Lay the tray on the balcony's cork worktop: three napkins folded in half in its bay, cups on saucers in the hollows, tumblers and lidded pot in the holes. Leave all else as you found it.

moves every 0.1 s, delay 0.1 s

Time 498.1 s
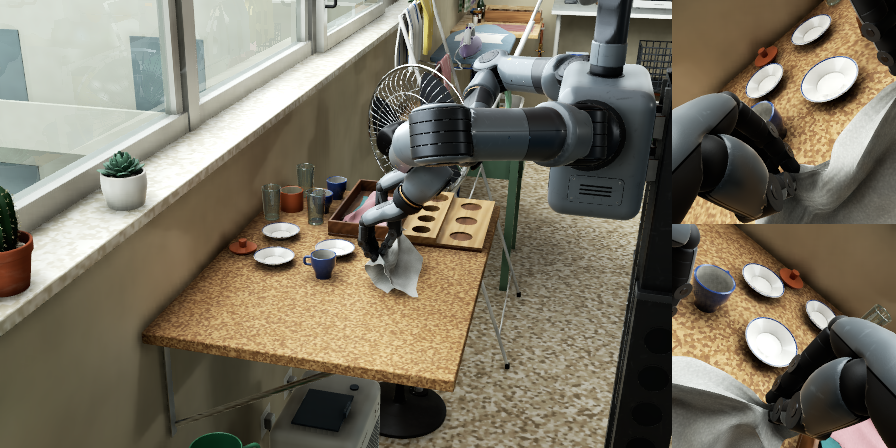C522 R534672677499600494402500520000t515541624i524552625m506552625r487548621e600605754 L526676641501600505593501463000t517455620i524443624m506445624r487448621e543585550

R503490502 L500486497499499499500
R504490501501499499500 L500485497
R504490502 L500486498500499500500
R503489502 L500486499500498500500
R503489502 L501486500
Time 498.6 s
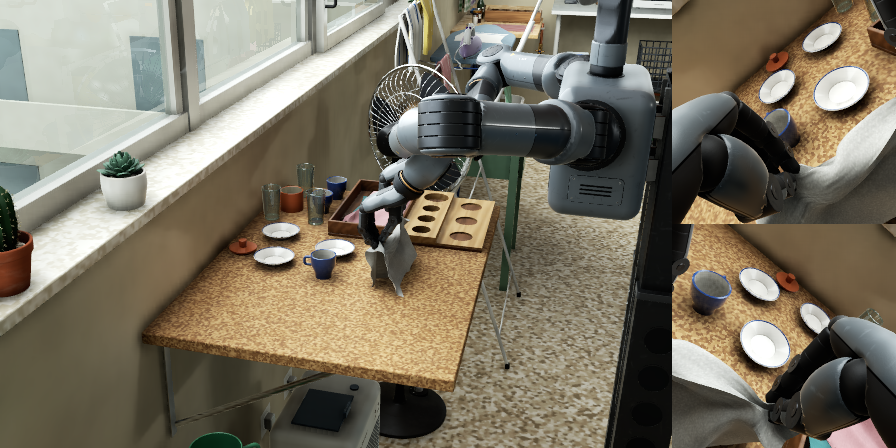C522 R536666678499600495402500520000t515541624i524552625m506552625r487548621e602602756 L526668640501600505594501466000t517455620i524443624m506445624r487448621e546581548

R503488503 L502486500
R503487503 L502485501
R503487502 L502485502
R503488502 L502487502
R502488500e507516503 L503489502
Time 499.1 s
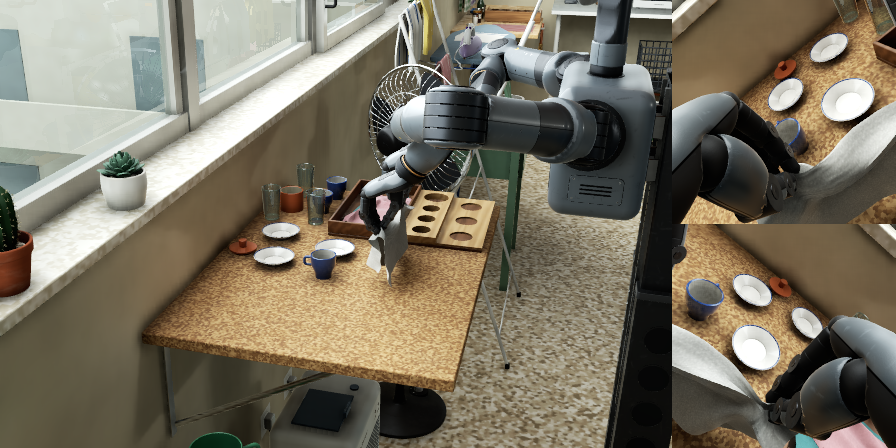C522 R537660679499600495402500520000t515541624i524552625m506552625r487548621e604599757 L526661640501600505594500467000t517455620i524443624m506445624r487448621e547578547

R502488499500499500500e510547501 L503489503
R502489501e511563495 L503489504
R502490504e511555492 L503491504
R501492504500501500500e507534493 L502493502
R501495502e503516496 L501496501
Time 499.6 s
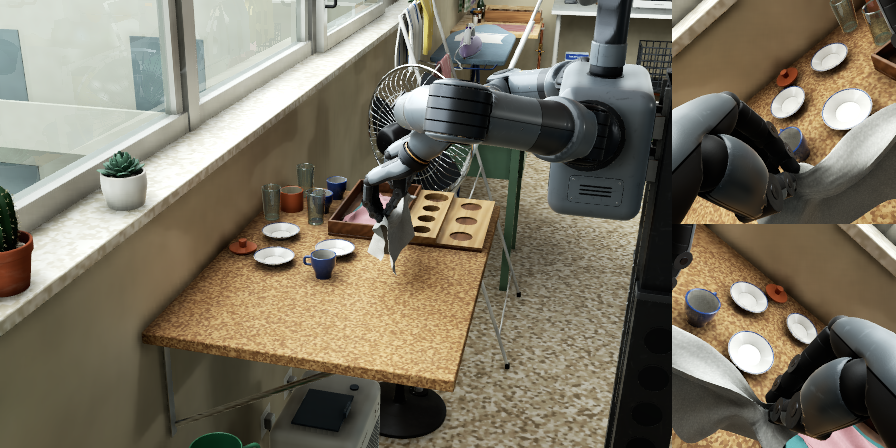C522 R538654680500600495402501519000t515541624i524552625m506552625r487548621e610622755 L528655642501600505594500467000t517455620i524443624m506445624r487448621e548576547

R500498500
hold
hold
hold
L501500500
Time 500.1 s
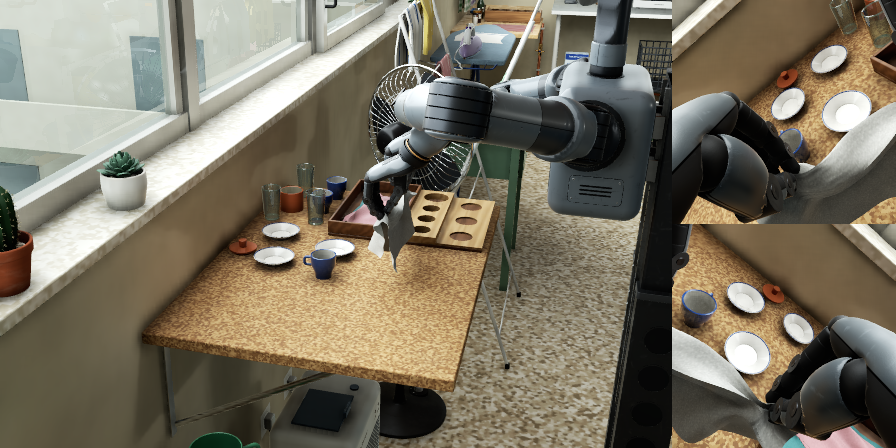C522 R538653681499600495402500519000t515541624i524552625m506552625r487548621e610623755 L528654642501600505594500467000t517455620i524443624m506445624r487448621e548576547

hold
hold
hold
hold
hold
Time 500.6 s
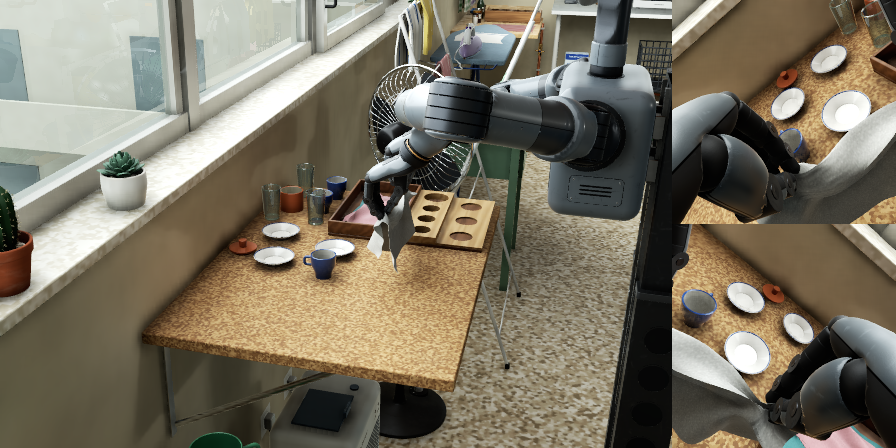C522 R538653681499600495402500519000t515541624i524552625m506552625r487548621e610623755 L528654642501600505594500466000t517455620i524443624m506445624r487448621e548576547

hold
hold
hold
hold
hold
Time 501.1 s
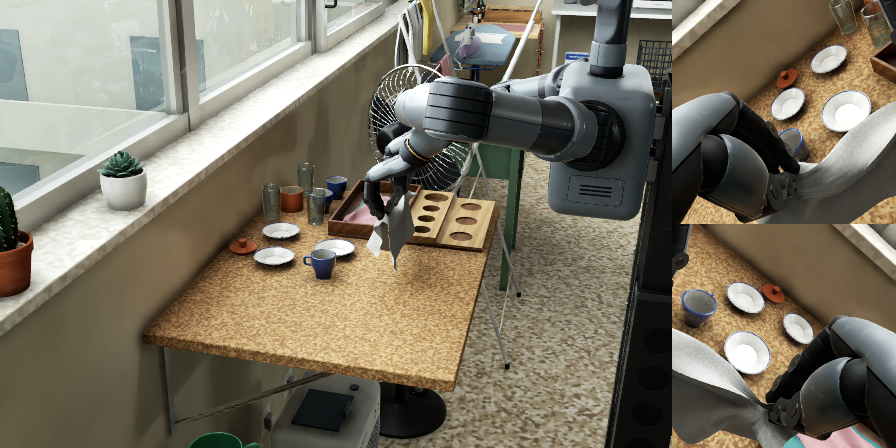C522 R538653681499600495402500519000t515541624i524552625m506552625r487548621e610623755 L528654642501600505594500467000t517455620i524443624m506445624r487448621e548576547

hold
hold
hold
L500500499
Re501504499
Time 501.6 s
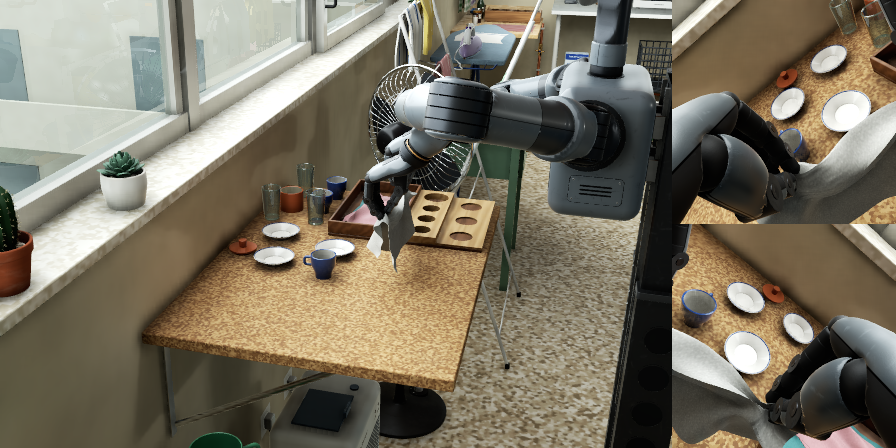C522 R538653681499600495402500519000t515541624i524552625m506552625r487548621e610623755 L528654642501600505594500467000t517455620i524443624m506445624r487448621e548576547

L500500499
R501500501e502506498 L500500499501500500500
R501500501500501501500e503506499 L500500499
Re501504499
hold
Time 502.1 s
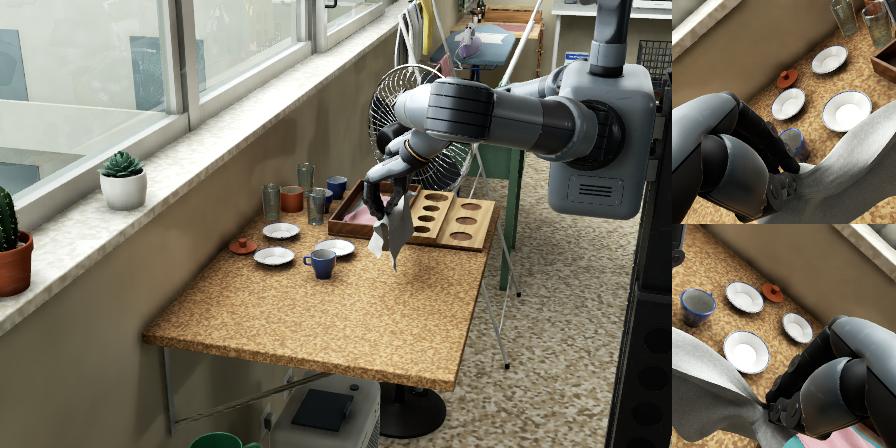C522 R538653681499600495402500520000t515541624i524552625m506552625r487548621e611626754 L528654642501600505594500467000t517455620i524443624m506445624r487448621e548576546

hold
hold
hold
hold
L500499499
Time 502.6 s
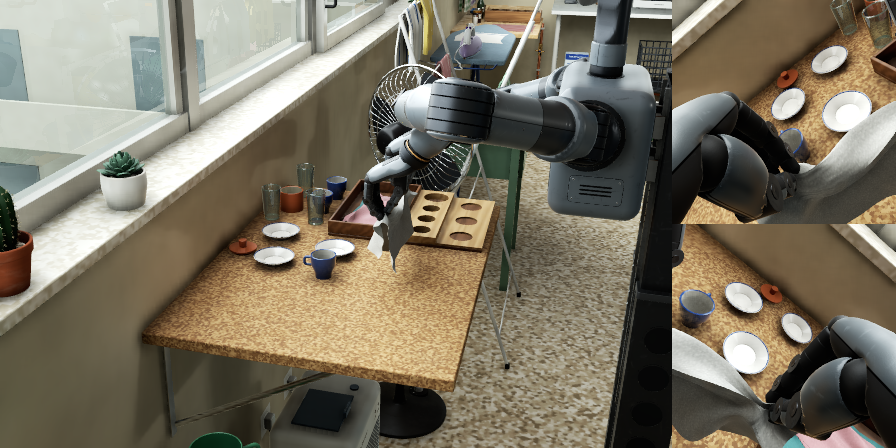C522 R538653681499600495402500520000t515541624i524552625m506552625r487548621e611626754 L528654642501600505594500466000t517455620i524443624m506445624r487448621e549576546

hold
R500499501 L500500499
R500499501500499500500 L500500499
R500500501 L500500499499500499500
Re502504499
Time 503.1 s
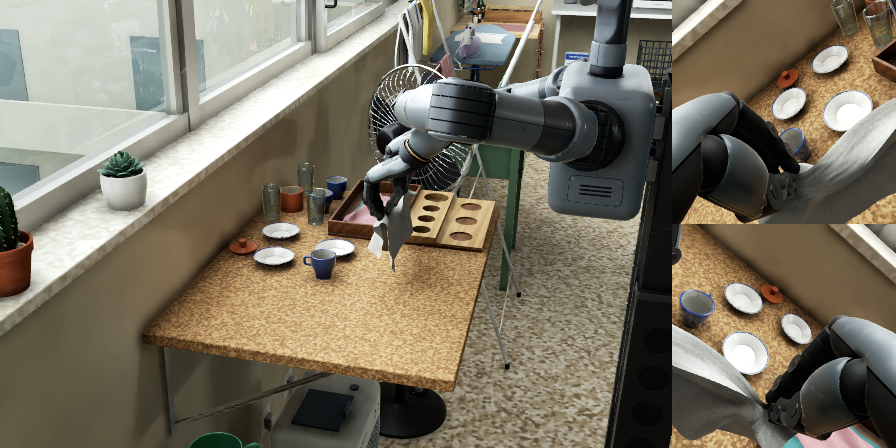C522 R538653681499600495402500519000t515541624i524552625m506552625r487548621e611626754 L528654641502600505594500466000t517455620i524443624m506445624r487448621e549576546

hold
hold
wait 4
R501500501 L500500499
hold
R501500501499500499500e502505499 L500500499500500501500
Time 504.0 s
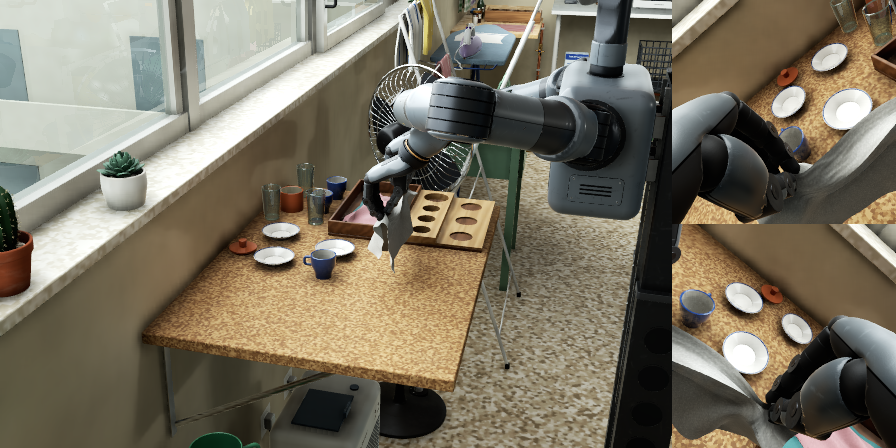C522 R539653682499600495402500519000t515541624i524552625m506552625r487548621e612627754 L528654641502600505594499467000t517455620i524443624m506445624r487448621e549576546

Re501507497
R500500501500501500500 L500499499
R500500501 L499499499
hold
R501500500
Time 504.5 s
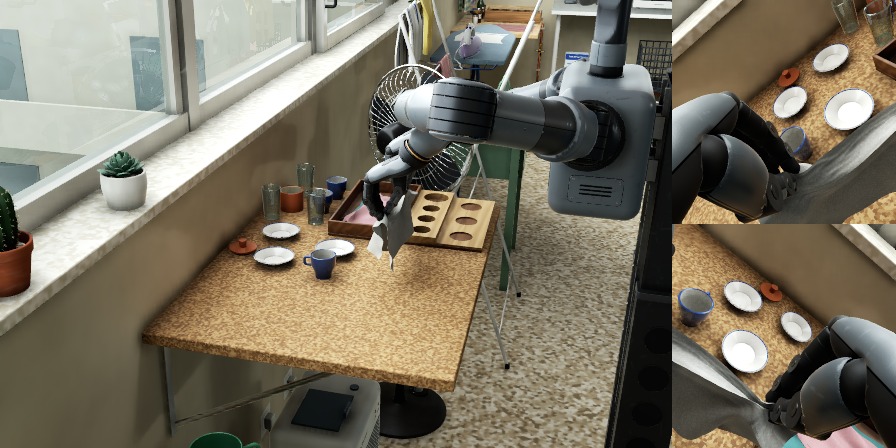C522 R539653682499600494402500520000t515541624i524552625m506552625r487548621e612629754 L528654641502600505594500466000t517455620i524443624m506445624r487448621e549576545

hold
hold
hold
hold
hold
hold
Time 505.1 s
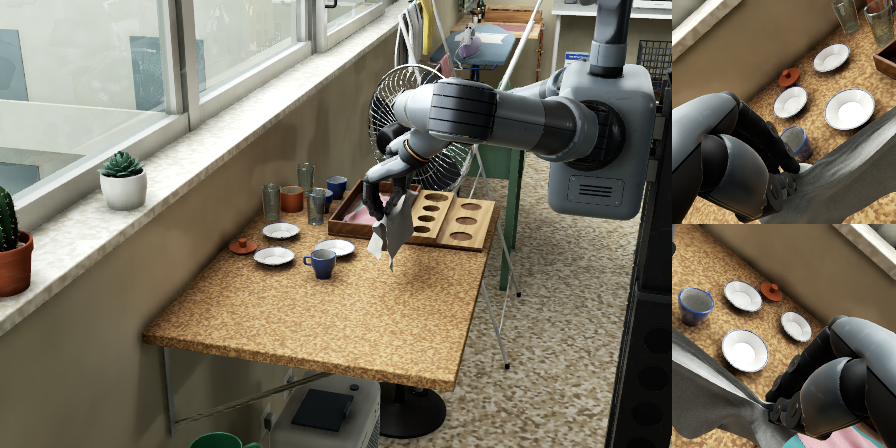C522 R539653682499600494402500520000t515541624i524552625m506552625r487548621e612629754 L528654641502600505594500466000t517455620i524443624m506445624r487448621e549576545

R501499503e506517494 L502500504
R503498508e512533487 L504499510
R505498514e518544479 L506498516500499500500e490496517
R506498519e521549472 L507497520
R507498520e521547467 L507497522
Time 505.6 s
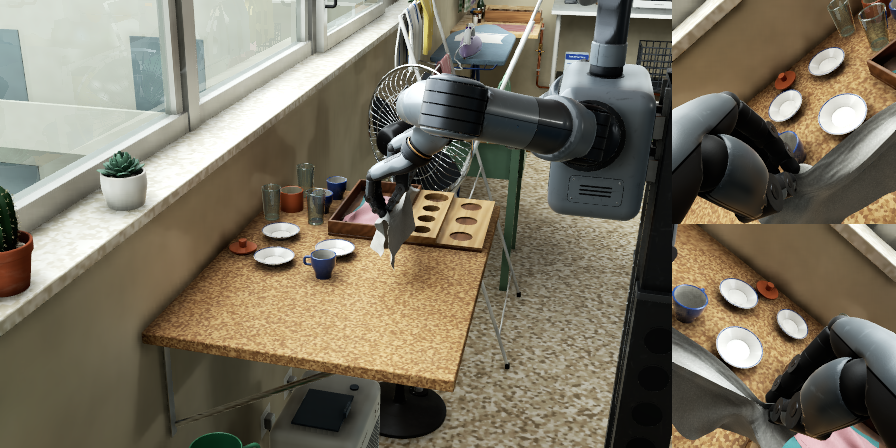C522 R540652687499600494402500520000t515541624i524552625m506552625r487548621e619646745 L530653647502600505595500467000t517455620i524443624m506445624r487448621e545575552

R507498520501500500500e518540465 L508498521
R506498519e515534464 L508498521
R506498519e512529464 L507498521
R507498520e510524465 L508499521
R507499520501500500500e508520467 L508499521
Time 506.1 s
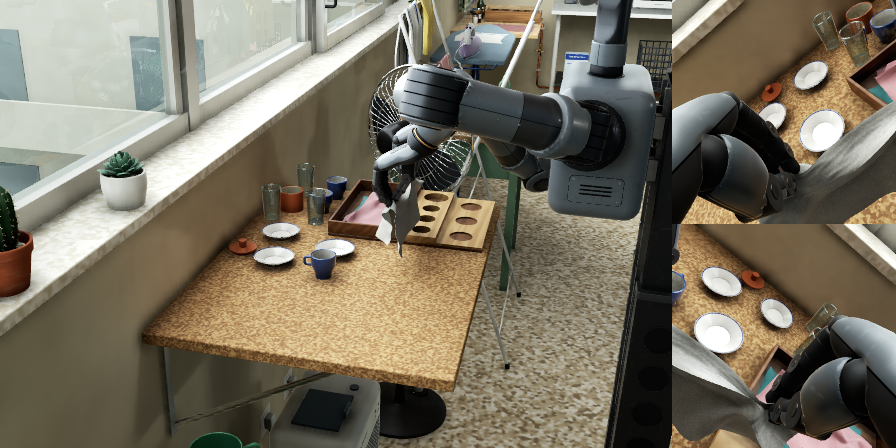C522 R544651699499600495402500520000t515541624i524552625m506552625r487548621e628664726 L534652658502600505595500467000t517455620i524443624m506445624r487448621e539575565

R507499520e506516469 L508499521
R507500520e504513471 L508500521
R508500520501500500500e503510474 L508500521
R508500521e501508477 L508500521
R508500521e500506480 L508500521
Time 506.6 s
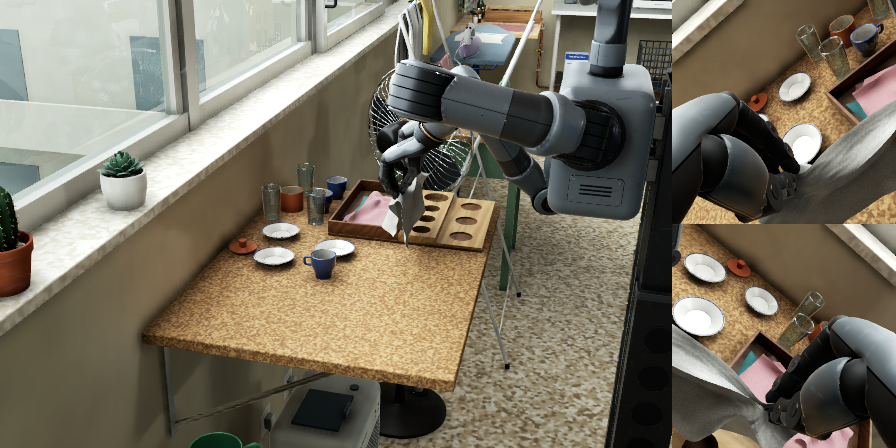C522 R548651710499600495402500520000t515541624i524552625m506552625r487548621e630671711 L538652670502600505595500467000t517455620i524443624m506445624r487448621e536575578

R508500521e499504483 L509500521
R508500521e499503487 L509500521
R508500520e500502492 L509501521
R508500520e501501496 L509501521
R509500521e502500500 L509500521
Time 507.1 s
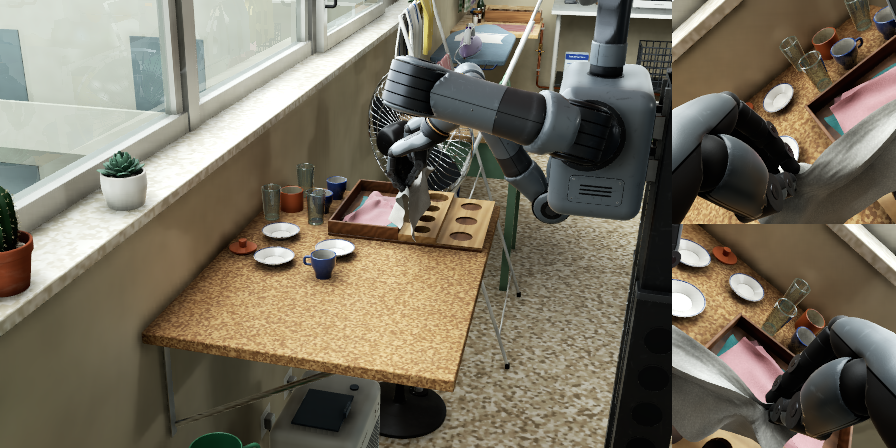C522 R553651722499600495402500520000t515541624i524552625m506552625r487548621e630672704 L542652682502600505595500468000t517455620i524443624m506445624r487448621e535577592

R509501521e504500504 L509500520
R509501521e509499512 L509500520
R509501521e513498517 L508501520
R509501521e511498513 L509501521
R509502521 L510502521
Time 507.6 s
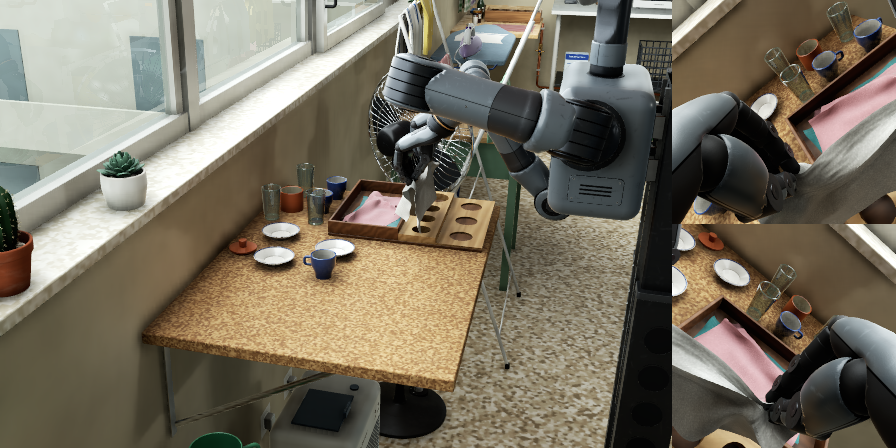C522 R558652733499600496402500520000t515541624i524552625m506552625r487548621e634671710 L547653693502600505595500467000t517455620i524443624m506445624r487448621e536578604

R510502521 L510502521
R511503523 L511503522t504478489
R511505523 L511505523
R510507520 L510507521
R508509516 L508509516
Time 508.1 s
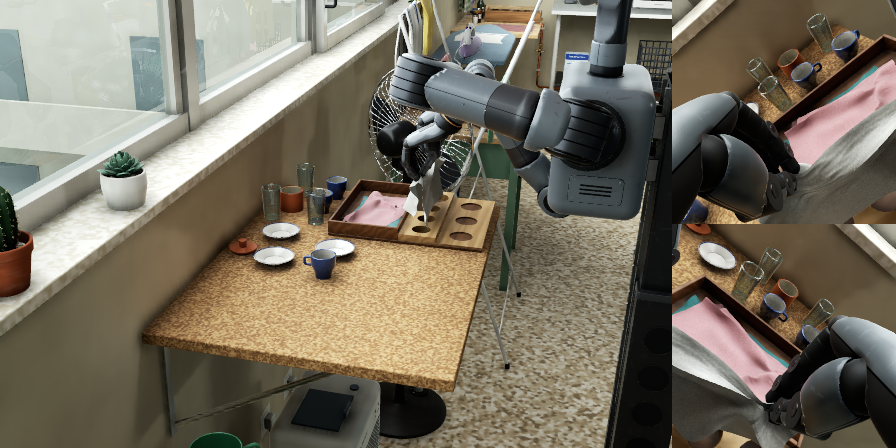C522 R563654745500600496402500520000t515541624i524552625m506552625r487548621e638671712 L552655705502600504595500467000t517454620i524442624m506445624r487448621e540581616

R503512509 L503512509t504478488
R498516504e514501499 L497516503m500509496
R493520501e518499503 L492519501
R490521502e514499502 L490521502
R488521503500501499500 L489521504500499499500i499518493
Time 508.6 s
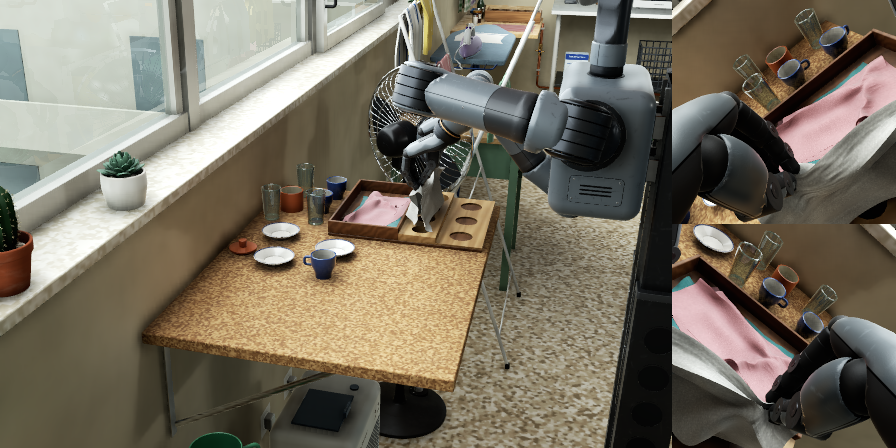C522 R561663748500600496402501520000t515541624i524552625m506552625r487548621e644671712 L551664708502600505595500467000t516454620i524443624m506445624r487448621e541586620

R488520504 L488520504499500498500
R487518503499500498500 L486518503499500498500
R486516503 L485515503500500498500t504477488i499518492r500501500
R484513503500500499500 L484514504
R484512504500500499500 L483512505500500499500
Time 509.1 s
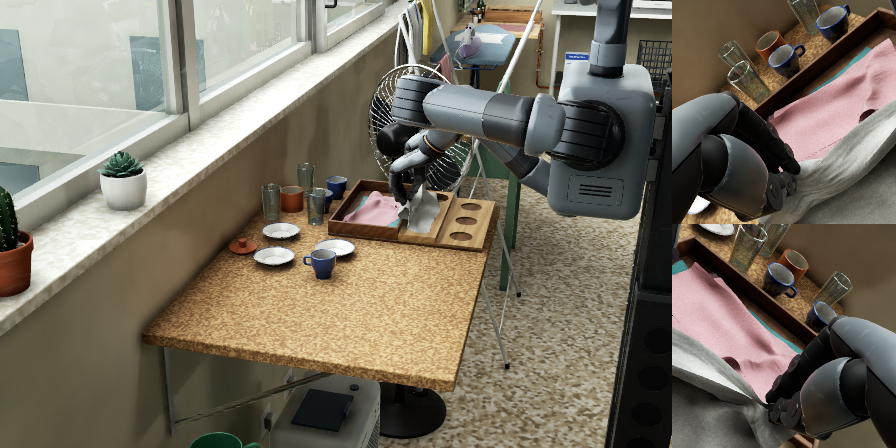C522 R554673750503600495402504521000t515541624i524552625m506552625r487548621e642671713 L543674710505600504595496468000t516454620i524443624m506445624r487449621e540592620

R486511504 L484510505
R487508504 L485508504i498519492
R490505503 L488506503500500500500m500510496
R493503502500500499500 L492503502
L496501501t505476488r500501500
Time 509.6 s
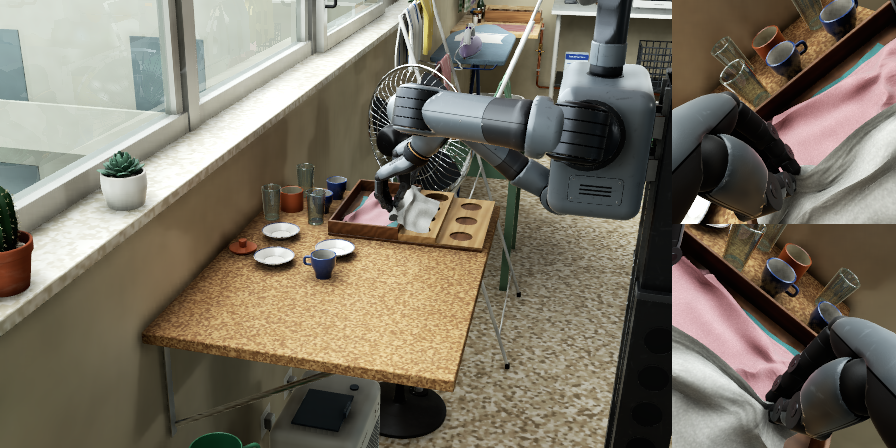C522 R548677752504600494402506520000t515541624i524552625m506552625r487548621e638670715 L536678712506600503595495468000t516454621i524444625m506445625r487449621e540595621

Lm500510495
L500500500
R500500499
Li498519491
Lt505476487
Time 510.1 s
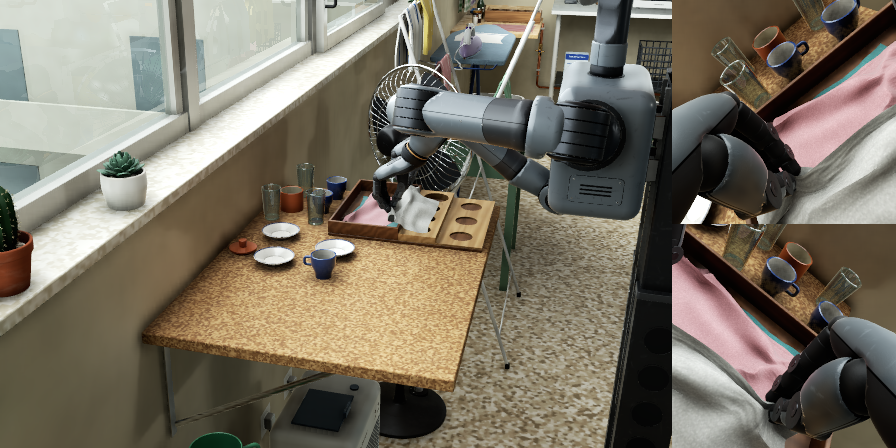C522 R547677752505600494402506521000t515541624i524552625m506552625r487548621e637670715 L536678712506600503595495468000t516454621i524444625m506445625r487450621e541595621

R500500500
hold
hold
hold
L501500499500500499500
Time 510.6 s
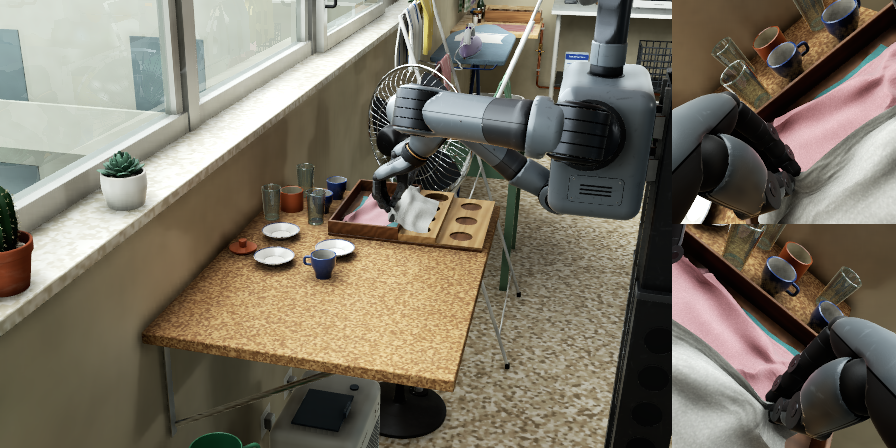C522 R547677752505600494402506521000t515541624i524552625m506552625r487548621e638670715 L536678712506600503595496468000t515454621i524445624m506444625r487450621e540595621

hold
hold
Lm500512494
hold
hold
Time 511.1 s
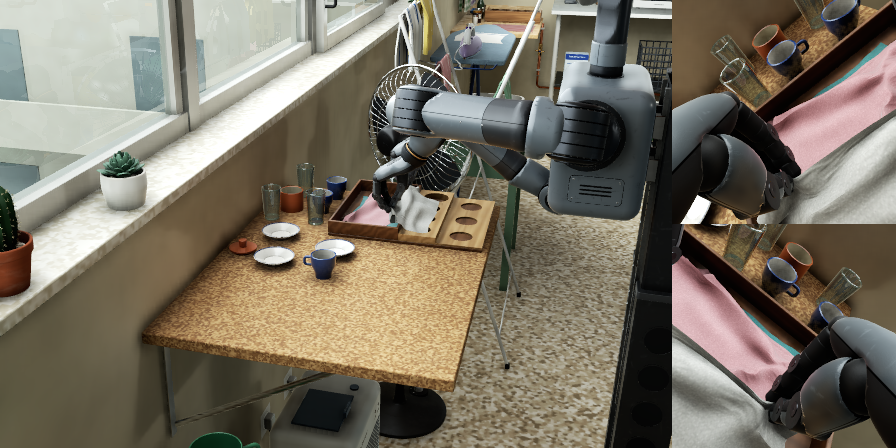C522 R547677752505600494402506520000t515541624i524552625m506552625r487548621e637670715 L536678712506600503595495468000t514453621i524447624m506444625r487450621e540596621

R499500500 L499500501
R497500500 L497500501
R496500501 L496501502
R495501501 L495501502
R494501501500500501500 L494501502
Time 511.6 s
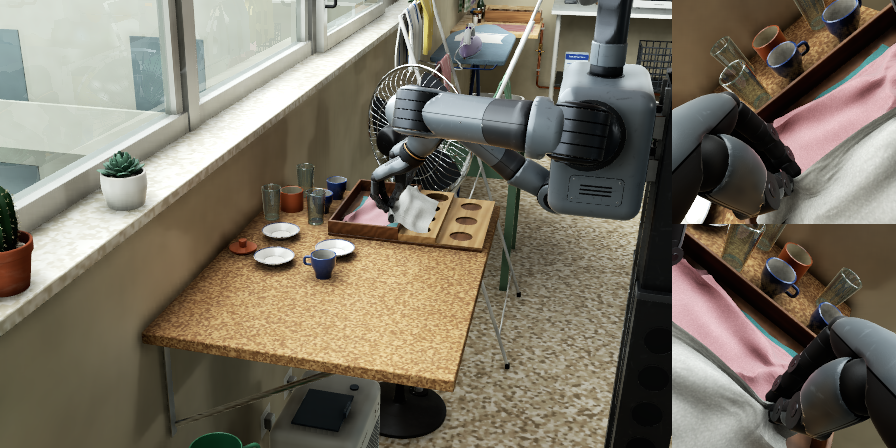C522 R546677752505600494402506521000t515541624i524552625m506552625r487548621e636670715 L534678713507600503595495468000t514453621i524447624m506444625r487450621e541596621

R494501501 L494501502
R495500501 L495501502
R496500501501500500500 L495500502
R497500500 L496500501
R497500500 L498500501
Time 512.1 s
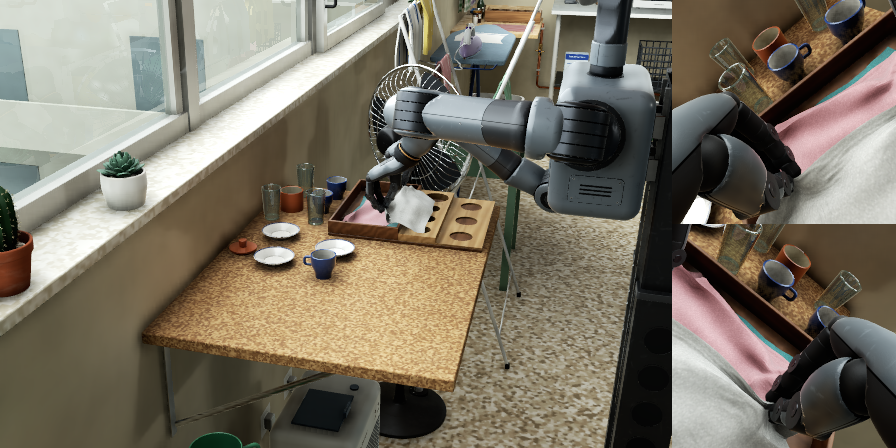C522 R543678753504600495402505521000t515541624i524552625m506552625r487548621e635669716 L531679714507600503595495468000t514453621i524447624m506444625r487450621e541597621

hold
hold
hold
R499500500 L498500500
R497501501 L496500501499500500500
R494501502 L494501502499500499500
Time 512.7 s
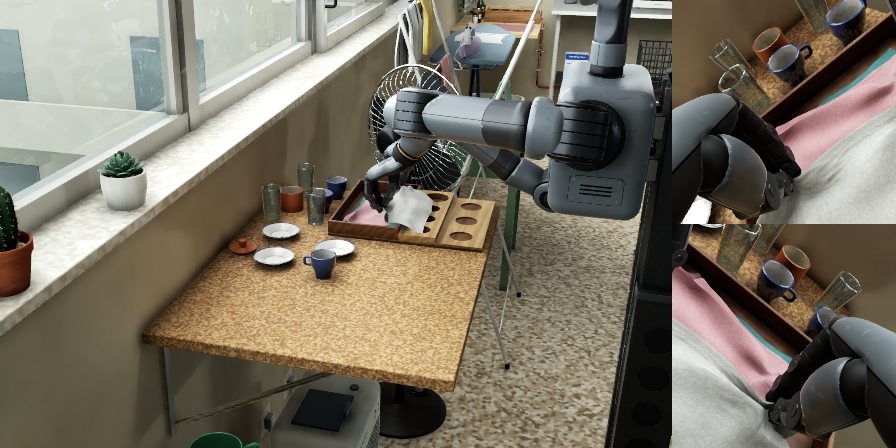C522 R542678753504600495402505521000t515541624i524552625m506552625r487548621e634669716 L530679714506600502595495468000t514453621i524447624m506444625r487450621e541597622

R493501502 L492501502
R493501502 L492501502
R493501502 L492501502
R493500502500500499500 L493501502
R493500502 L492501502
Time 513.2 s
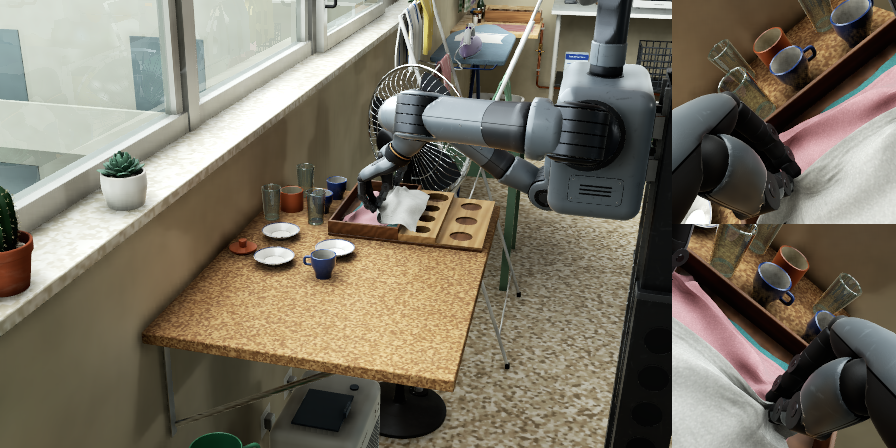C522 R538678754505600495402506521000t515541624i524552625m506552625r487548621e631668718 L526679715507600502595494468000t514453621i524447624m506444625r487450621e541598622

R493501502 L492501503
R493501502 L492501503
R493501501499500500500 L493500502500500499500
R494501501 L494500501
R496500501 L495500501
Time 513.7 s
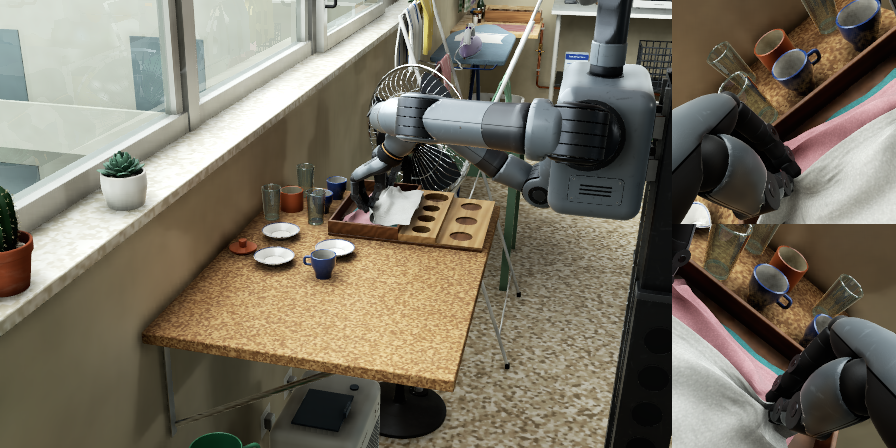C522 R534679755506600494402507521000t515541624i524552625m506552625r487548621e627667719 L522680717508600502594493468000t514453621i524447624m506444625r487450621e542600623

R497499501 L496500501
hold
hold
hold
hold
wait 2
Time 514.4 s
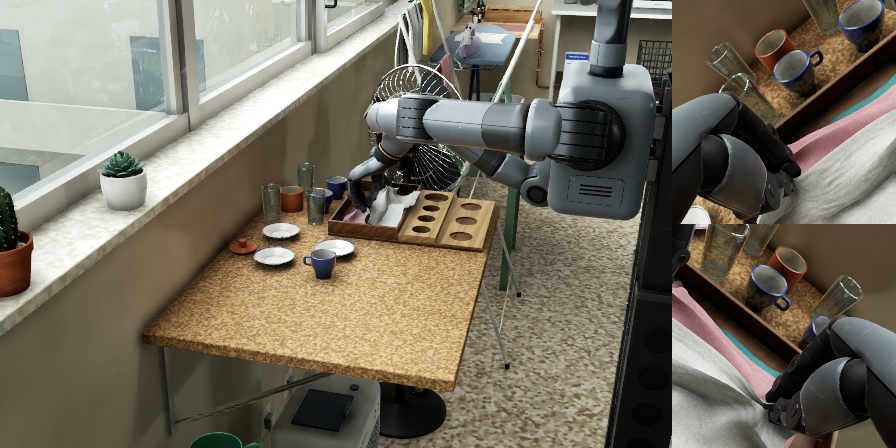C522 R534679756505600494402506520000t515541624i524552625m506552625r487548621e627667719 L521680717508600502594493468000t514453621i524447624m506444625r487450621e542600623

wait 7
R498501500 L499500500
R496501501 L497500501
R494501501 L495501502499501500500
R492501502501500499500 L493502502
R492502502 L493502502
R492502502 L492502502501500501500
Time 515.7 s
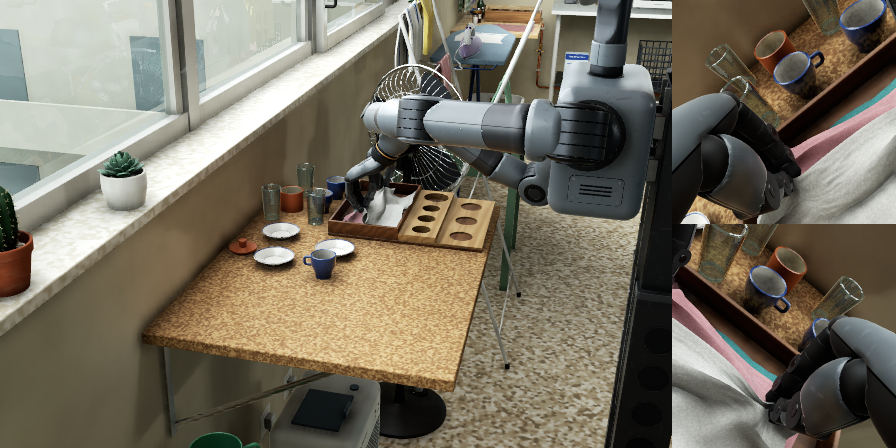C522 R531680756506600495402507520000t515541624i524552625m506552625r487548621e624666720 L519681718508600501594492467000t514453621i524447624m506444625r487450621e543601624

R493502502 L493502502
R493503502 L493503502
R492503502 L494503502
R492504502 L494504502
R494504502 L494504502
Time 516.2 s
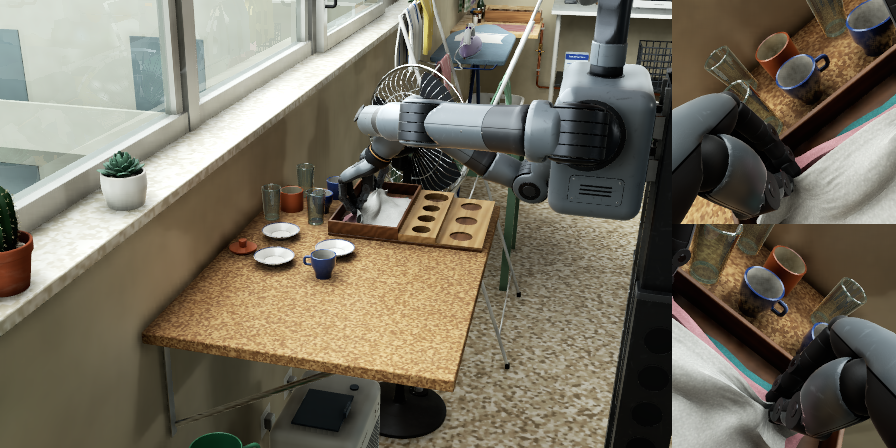C522 R526681757506600495402507521000t515541624i524552625m506552625r487548621e621665721 L515682719508600502594493467000t514453621i524447624m506444625r487450621e544603626

R495503502 L495503501
R496502501 L496502500
R497502500 L498502500
R499501500
L500500500
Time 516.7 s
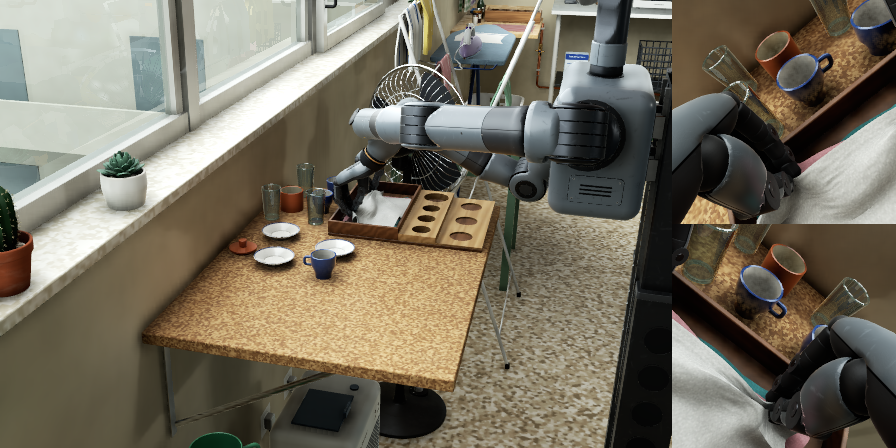C522 R524683758506600495402507520000t515541624i524552625m506552625r487548621e620664721 L513684719508600502594493467000t514453621i524447624m506444625r487450621e544604626

R500500500500501500500
hold
L500500500
hold
hold
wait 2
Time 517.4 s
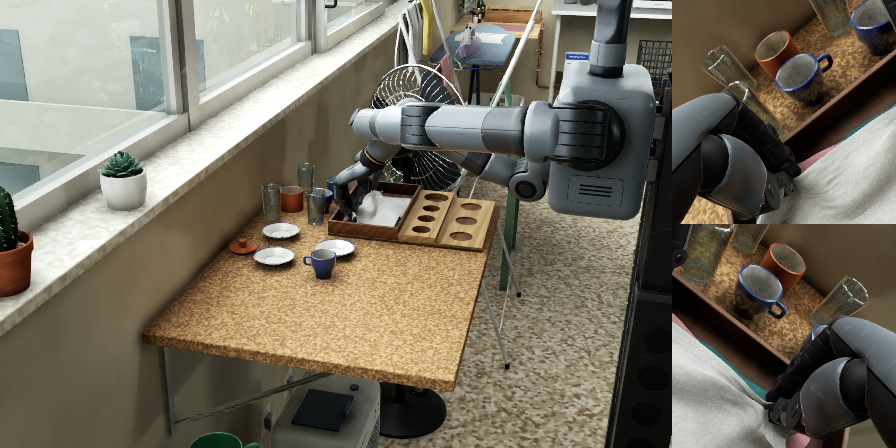C522 R524683758506600494403507521000t515541624i524552625m506552625r487548621e620664721 L513684719508600502594493467000t514453621i524447624m506444625r487450621e544604626

R501500500t506532483i498479490m500490495r500501500 Lt507478488i499515493m500511494
Rt504520491i499489495m500497497r499506501 L501500500t505489495i499507497m500505497r500495500
R502499500t502499498i501507500m500508499r499513501 Lt503508501i501494500m500495499r499490500
R502499499t501487500i501514500m500511500r499516501 L502499499t503519503i501487501m500490499r499486500
Rt502484500i501512499m500513500r499511499 Lt503521503i501486501m500490499r499490500
R501499499i501511499r499508499 L501499499m500493500r499492500
Rt500494500i500504499m500504500 L501499500t500506500i500497500m500498500
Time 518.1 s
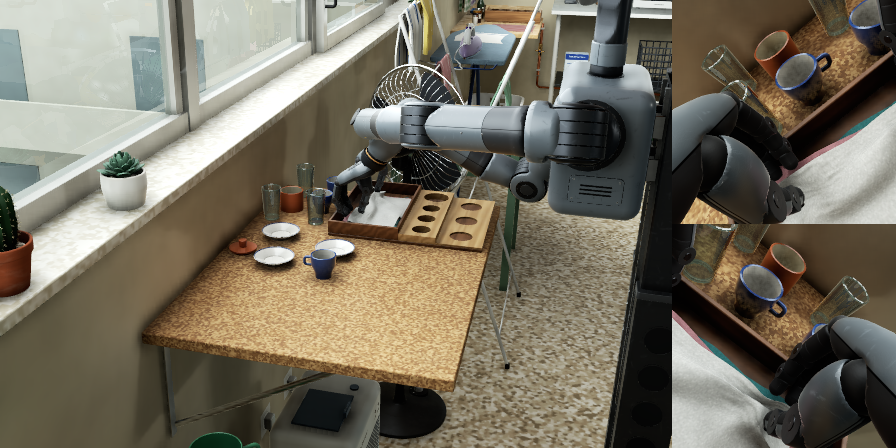C522 R525683758506600495403507521021t517528623i525565624m506566624r486564621e620665721 L513684719508600502594493467023t517472623i525433624m506433624r486436621e544604626

R501498500i500502500 L501498500t500501500
R501497500 L501497500i500501500
R502496500 L501495499
R501493499 L501493499
R501490499 L501490499
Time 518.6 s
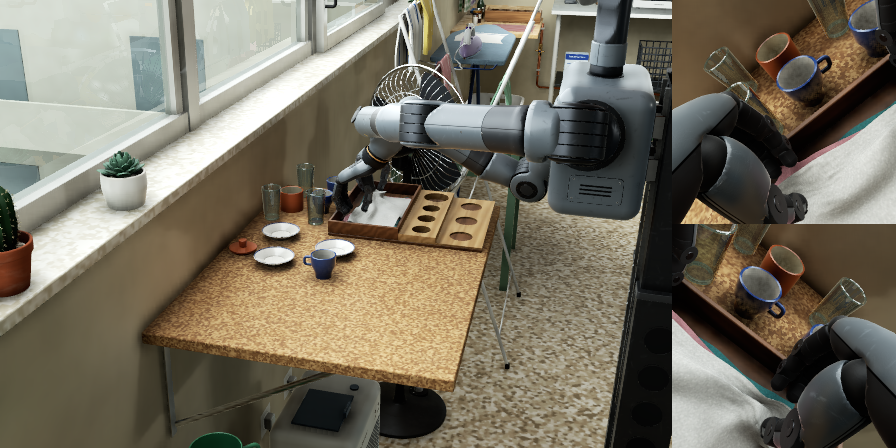C522 R525681758506600494403507521024t517526623i525567624m506567624r486567621e620665721 L514682719508600502594493467024t517474623i525433624m506433624r486434621e544603625

R502485499 L502485499
R504481499 L504481499
R508476498 L509477498
R513472496 L513473496
R520473494 L521473494
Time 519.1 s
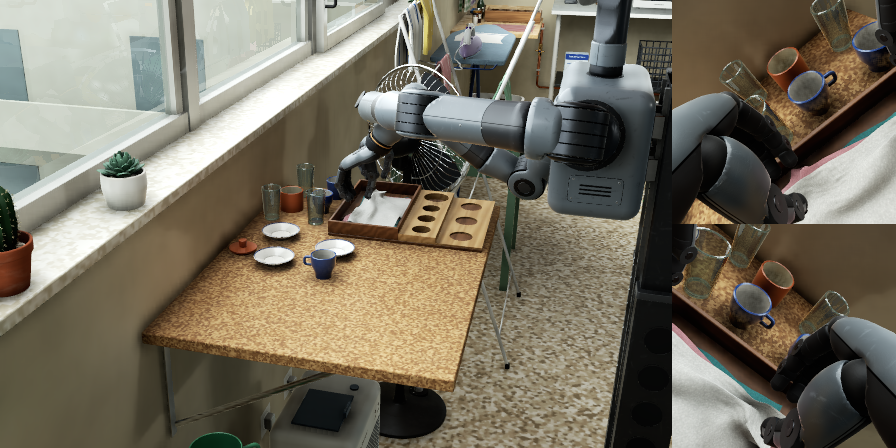C522 R529670757506600495403507521024t517526623i525567624m506567624r486567621e620664723 L517671718507600502594494467024t517474623i525433624m506433624r486434621e542596623

R526476493 L526475492
R527481493 L527481492e497487493
R525487493 L524487493e498492496
R518493495 L518493495499500499500e499495497
R511496497 L511496497
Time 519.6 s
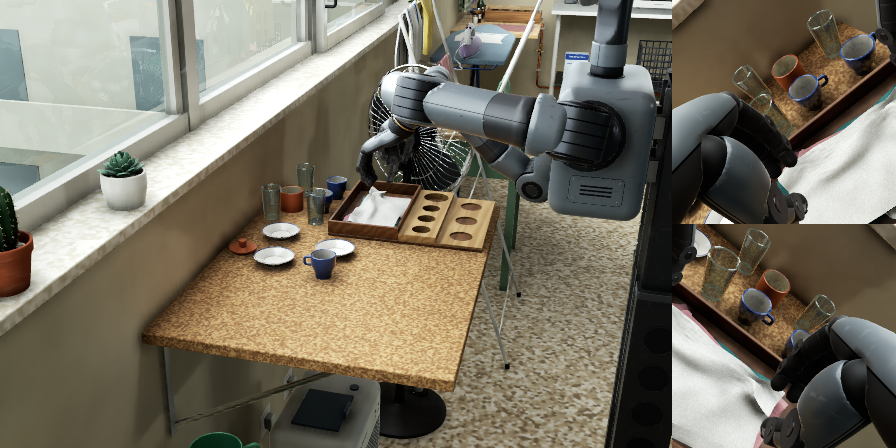C522 R542661753506600495403507522024t517526623i525567624m506567624r486567621e626665722 L530661715507600502594494467024t517474623i525433624m506433624r486434621e540589619

hold
R501500499 L501500499
hold
hold
R495503502
R489506505500500501500
